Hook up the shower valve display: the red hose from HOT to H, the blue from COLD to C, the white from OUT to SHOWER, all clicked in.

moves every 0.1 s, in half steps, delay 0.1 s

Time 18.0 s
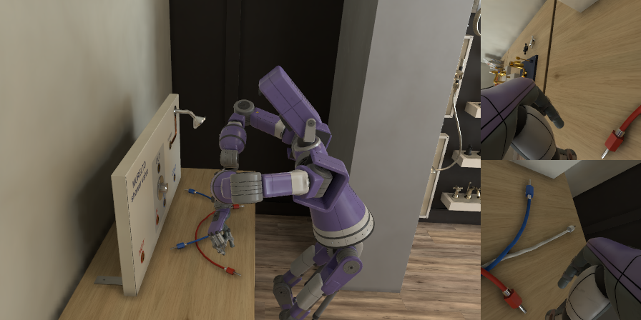C524 R503715667543590511459509591020t515523625i515571625m506544574r490540566e511639705 L498716553548583474560490579019t515477624i515429625m506457575r490460566e511638523

hold
hold
hold
R500526498e494498488 L504526500500496500500
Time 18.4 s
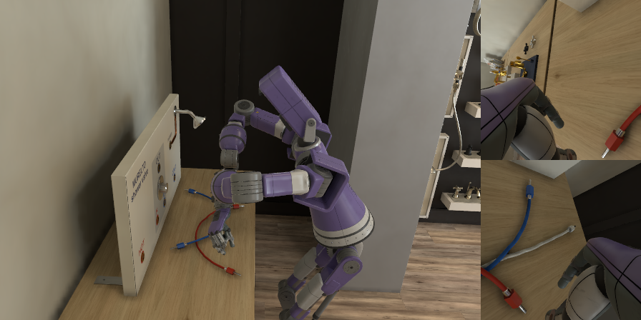C524 R504715668543590510459509591020t515523625i515571625m506544574r490540566e511639705 L498716553548583474560490579019t515477624i515429625m506457575r490460566e511638523

R500554498e485508477 L506554504500492500500
R498576496500500498500e479530473 L506576504498488498500
R498584496e481548481 L506584504498486498500
R498576498e488554489 L506578504498488500500
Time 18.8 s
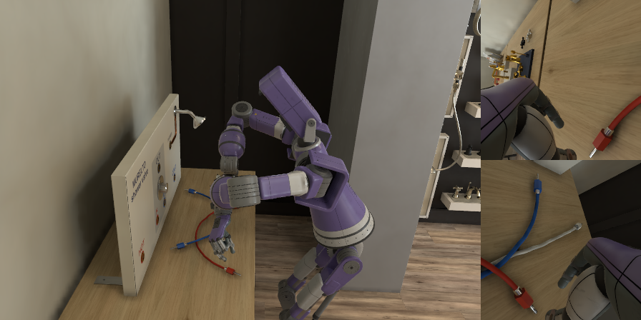C524 R503724667544589510459509591020t515523625i515571625m506544574r490540566e508641702 L499725553550583476556490582019t515477624i515429625m506457575r490460566e509643525

R500566500500500500500t500504500i500498500e492552490 L504568502500492500500t500497500i500502500
R502556500t500506500i500495500 L504556500t500495500i500504500
R500540500t500506500 L500540500t500495500
R500522500t500505500i500495500 L500522500t500495500i500504500
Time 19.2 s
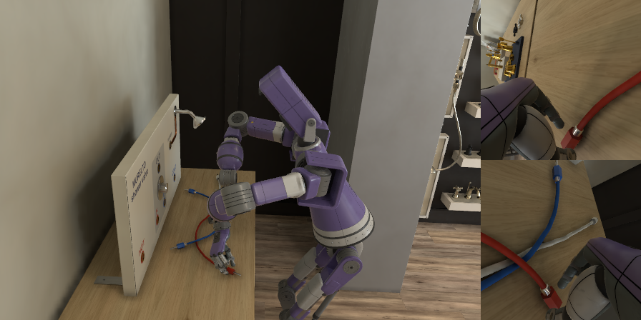C524 R503737667545589511459510591018t515524625i515570625m506544574r490540566e506651699 L500738554553582478551490586018t515476624i515430625m506457575r490460566e505652529

Rt500505500i500495500 Lt500501500i500504500
Rt500504500i500495500
Rt500505500i500495500 Lt500502500i501504500
Rt500501500i501494500 Li501505500
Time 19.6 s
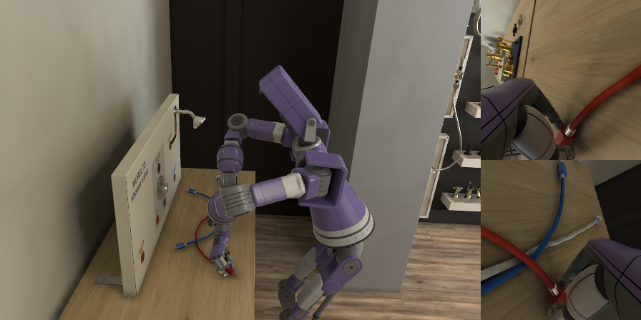C524 R503741667544589511459509591009t515531625i515566626m506544574r490540566e505653699 L499741554552582477551491586012t515472624i515433625m506457575r490460566e505653529

Rt501507498i502491498r500500499 L502508502
Rt502522492i504477492m500500498r500500497 Li501505500
R502502498t505535484i507466483m500500497 L502508502i501506500
R500492498t505537481i507464480m500500497r500500497 L502498502i501507500
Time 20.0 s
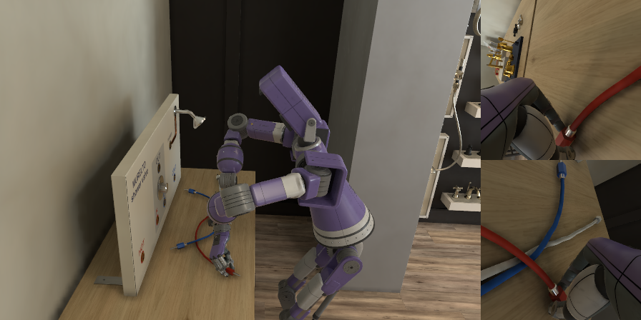C524 R503741667544589511459509591005t515534624i515563626m506544573r490540565e505653699 L499741554552582477551492586013t515474624i515434626m506457575r490460566e505653530

R500478498t505538481i508463480m500500497r500500497 L504484502i501508500
R498458500t504535483i507467483m500500497r500500497 L502464500i501508499
R500446500t503527488i505474488m500500497r500500497 L500446500i501507500
R500440500t501520493i503482494m500500497r500500497 L500440500i501506500
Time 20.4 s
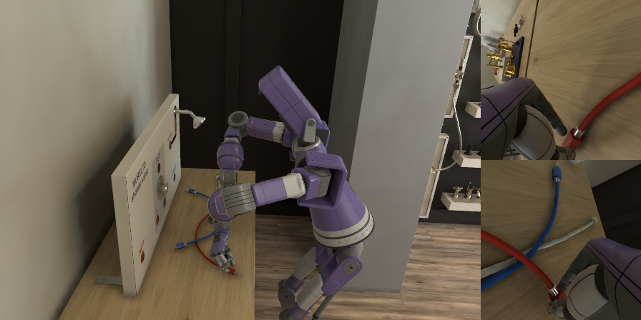C524 R503737667544589510459510591004t515534624i515561625m506544570r490540561e506651700 L500738554552582478551490586009t515474624i516442626m506457575r490460566e506651528

R502446500t501518493i503483494m500500497 L500446500i501506500
R500464500m500500497r500501497 L500466500t501484496i502515494m500500498r500500498
Rm500500497 Lt500497500i500503499m500500499r500500499
Lt500496501
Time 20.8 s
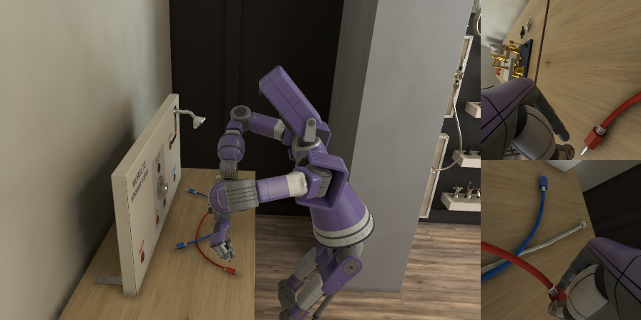C524 R503726667544589510459510591005t515534624i515562625m506544566r490541558e508645702 L500727554552583478551490585002t515471624i517451625m506457574r490460566e508646525

Rm500501498r500501499 L500500500t500499501m500500501r500500501
Lt500496500
Lt500498500i499493501
L500502502500498502500t500505500i498485500
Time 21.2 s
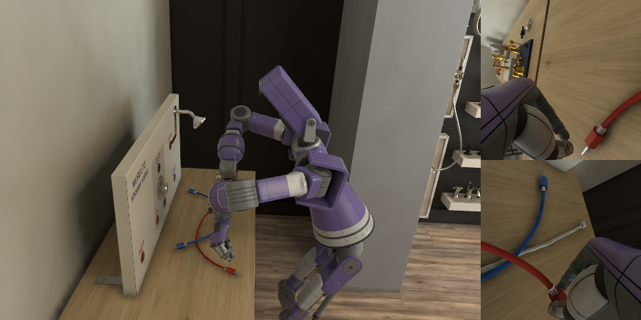C524 R503726667544589510459510591005t515534624i515562625m507545564r490542556e508645702 L500727554552582478551490585000t515466624i517450625m506457574r490460566e508646525

L500506504t500511500i498481500e496496504
Re498494494 Lt500511500i499484500
hold
hold
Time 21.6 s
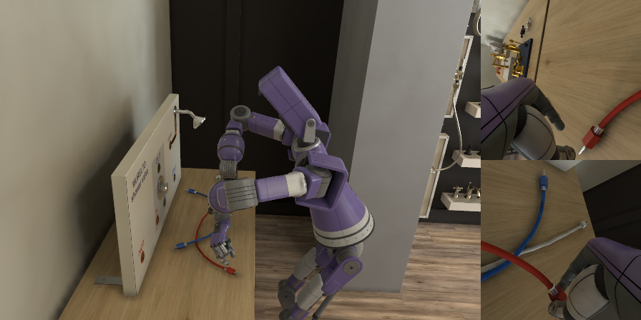C524 R503726667544589510459510591005t515534624i515562625m507545563r490542556e507644702 L500728554552583479550491586014t515474624i515433625m506456574r490460566e507645526

Li500499500
L500504500t500501500
L500522502
L500542502
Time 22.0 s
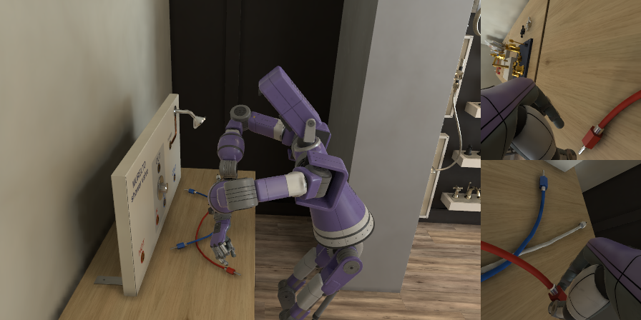C524 R503726667544589511459510591005t515534624i515562625m507545563r490542556e507644702 L500728554552583479550491586019t515477624i515429625m506456574r490460566e507645526

L500550502
L500548500502498500500t500497500i500503500
L500542500t500495500i500505500
L500532500t500495500i500505500
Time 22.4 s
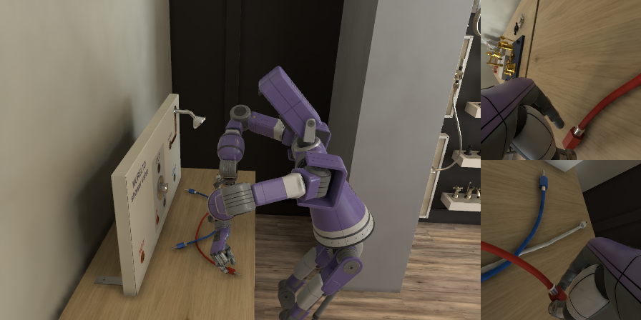C524 R503726667544589510459510591005t515534624i515562625m507545563r490542556e507644702 L500738555552583480549490586018t515476624i515430626m506456574r490460566e506651528

L500520500t500496500i500505500
Lt500496500i500505500
Lt500496500i501505500
Lt500496500i501506500
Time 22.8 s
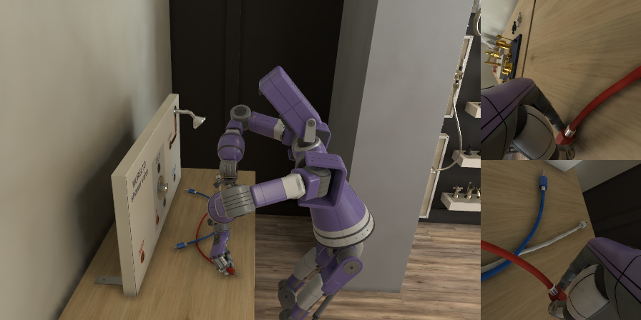C524 R503726667544589510459510591005t515534624i515562625m507545563r490542556e507644702 L499741555552583479550491586010t515471624i515435626m506457574r490460566e505654529

Lt500501500i501507500
Lt500494499i501508498
Lt502479493i504522492m500500497r500500498
L504506502t504466485i507534483r500500497
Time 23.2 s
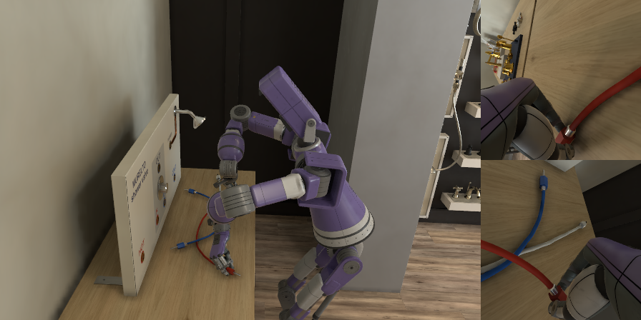C524 R503726667544589510459510591005t515534624i515562625m507545563r490542556e507644702 L499741554552583479550491586009t515470625i515436627m506457574r490460566e505654529

L504494502t505463482i508537480m500500497
L502480502t505463481i508537480m500500497r500500497e504482496
L500460500t504466484i507533483m500500497r500500497e506470494
L500448500t503474489i505526488m500500497
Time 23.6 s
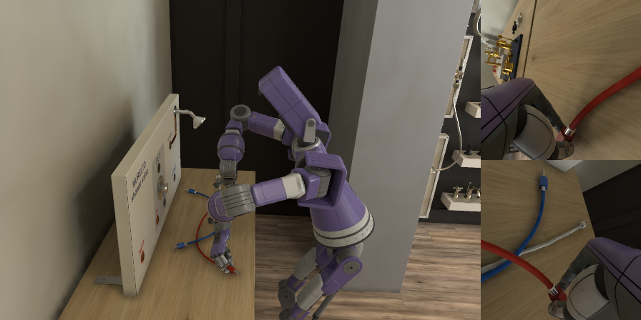C524 R503726667544589510459510591005t515534624i515562625m507545563r490542556e507644702 L500738555552583480550490586004t516467624i515439625m506456570r490460562e505652528

L502444500t501482494i503519493m500500497r500500497
L500444500t501483494i503518494m500500497
L500464500m500500497r500499497
Lm500500497r500499497
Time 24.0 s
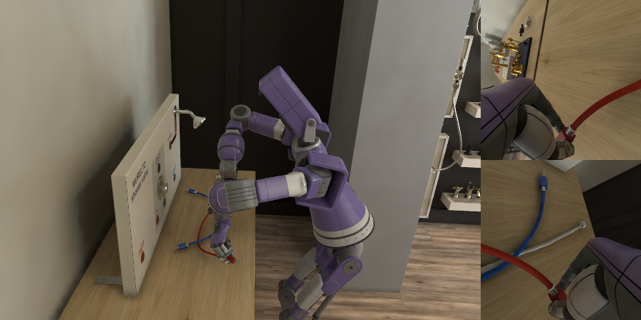C524 R503726667544589510459510591005t515534624i515562625m507545563r490542556e507644702 L500727555552583480550490586005t516468624i515439625m507456567r490459559e507646526

Rt503519494m500500499r499501499
Lm500499497r500499498
R496498500 L496498498500502500500
R474490505500492500500 L474490493500508500500
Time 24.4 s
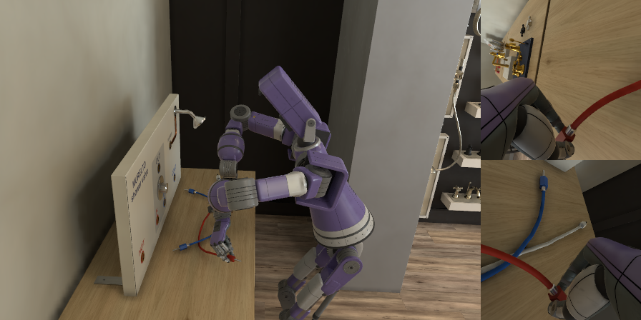C524 R503726667544589510459510591005t516533624i516562625m507545563r489543555e507644702 L500727555552583480550490586006t516468624i515438626m507455563r490458556e508645525

R448478510500484500500 L447478486500516502500
R428468513500476500500 L427466481500524502500e506474498
R416458513498468500500 L417458475500532504500e508464500
R420454511498462500500 L419454471500536504500t501480493i504520492r499499500
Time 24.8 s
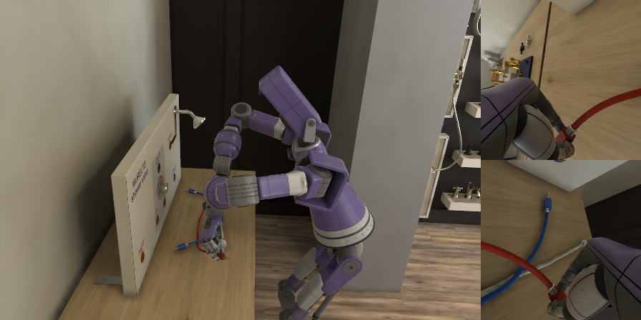C524 R494722669543589515450510586005t516533624i515562625m507545563r489543555e508641702 L491723552549583475558490581006t516468624i515438626m507455563r490458556e508642525

R428454507498462500500t501519494 L429454471500538504500t501476491i504524490
R438456503498460500500t502523492i504478492 L439454471498538504500t502473489i505527488
R446456500498462500500t502527489i504475489 L447458470498538506500t503469487i505530486
R452460500496460498500t503530487i505471487 L453460470500540506500t504466484i506533483
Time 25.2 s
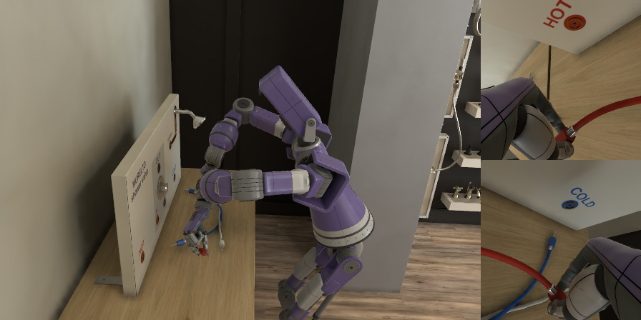C524 R479713671539589524430512570005t516533625i516562625m507545563r489543555e510635702 L475713546539584463577492563005t515468624i516439625m507455562r489457556e512636523

R456464498496462498500t502528488i501472487 L459464470500540506500t505463481i508536480e536502458
R460468496496460496500t504520493i497480492 L463468470498538506500e538520452
R466474493498462496500t505518493i501482493 L469474467498538506500e542524452
R472478491498462496500e508486506 L473478469500538508500e548516454
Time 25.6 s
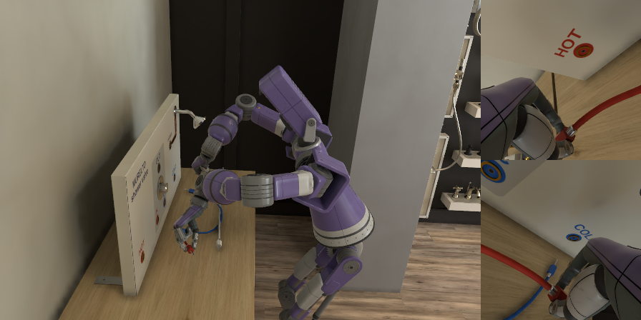C524 R469705670532589533412515545005t515534625i518562626m507545563r489543555e512631704 L465705539523585453593496537004t515467624i515439625m507455562r489457556e519636515

R474480489498460496500e508486506 L477480469500538508500t504467484i507533483e554520452
R479488485496462494500e506492506 L483486471500538508500t504464482i507536481e554528456
R479494481496462494500 L483492471500538508500
R483496479498462494500 L485496473502538508500
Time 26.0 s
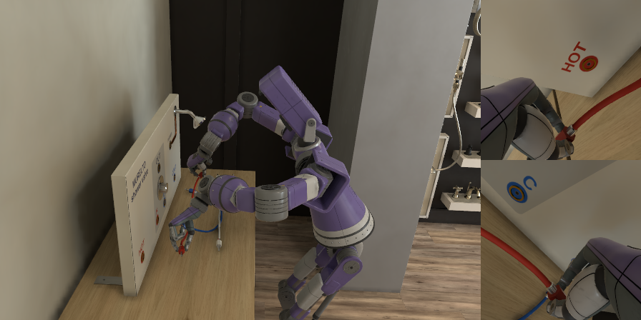C524 R463701668525588539404519519005t518534624i516562625m507545563r489543555e513629705 L459701532504586449600501510004t516467624i516439625m507455562r489457556e529640505

R485498477500462494500 L487498475502538508500i507536480
R489500472500462494500t500519494i502482494 L491498476504536508500
R491500466500462492500 L493500480504538508500t503467484i506533483
R492500460500462492500 L496502488504538508500t503468485i506532484
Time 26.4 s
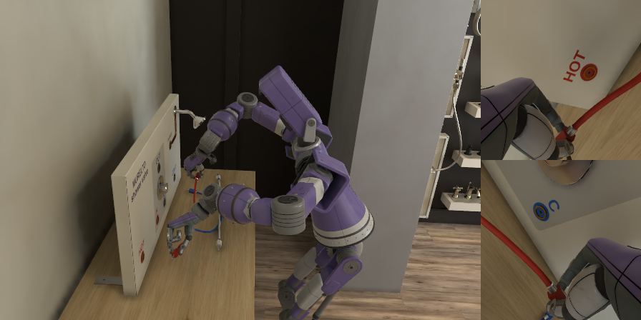C524 R460701663518587545403524492005t518534624i516562625m507545562r489543555e513630705 L456701527487586452598506484004t516467624i516439625m507455562r489457556e541645498

R494502452500462494500e489500480 L498502494504538508500t502474489i505527488
R496502446500462494500e487498475 L500502498506538506500t502475490i504525489
R498504446502462494500t498518493i503481493e487496473 L500504500506538506500t502479492i504522491
R500506442502462494500e485500469 L500506502506538506500t501481493i503520492
